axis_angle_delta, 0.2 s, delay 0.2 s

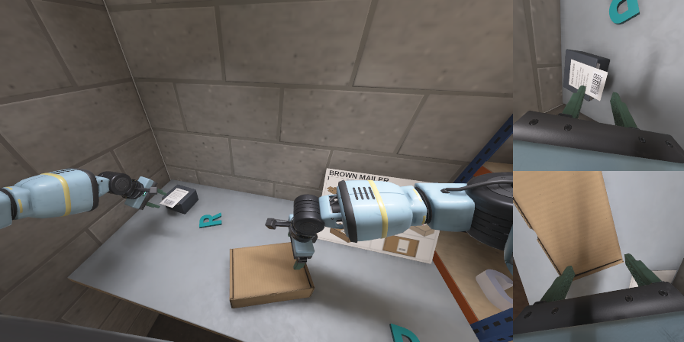R 411 -76 133, 14 2 -99, 98 14 14, 92. L 569 481 135, 51 -13 -85, -82 22 -53, 46. Base. Camera 97 10 659, 81 9 -58, 11 -99 0

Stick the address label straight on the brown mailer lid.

right position: 0.0 0.0 0.0
left position: 3.0 -0.4 -4.9; rotation: -0.11 0.99 0.00 0.5
